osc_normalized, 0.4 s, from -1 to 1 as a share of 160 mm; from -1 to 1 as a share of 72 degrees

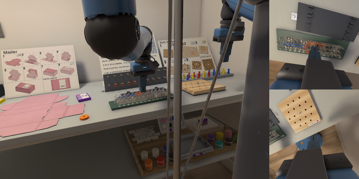R 435 -187 163, 14 0 -99, 0 -100 0, 2. L 422 167 59, 16 6 -98, 31 -95 0, 1. Base. Camera -223 172 250, 96 4 -28, 2 -100 -8

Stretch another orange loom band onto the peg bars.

[0.000, 0.000, 0.000, 0.000, 0.000, 0.000, 0.88, 0.015, -0.016, -0.011, -0.030, 0.094, -0.001, 0.90, 0.000, 0.000, 0.000]
